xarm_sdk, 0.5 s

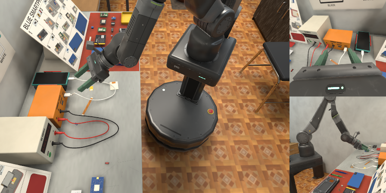R 516 -346 150, 67 -52 -54, -63 -77 -4, 66. Base. Camera 799 92 751, -49 -26 -83, -49 87 2
arm.set_servo_cartesian([515.8, -346.2, 149.5, -175.6, -57.3, -42.9])
arm.set_gripper_position(509)
base.move(0.0, 0.0, 0.0)

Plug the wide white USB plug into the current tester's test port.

arm.set_servo_cartesian([527.8, -315.2, 159.8, -180.2, -57.9, -38.4])
base.move(0.0, -0.1, 0.0)
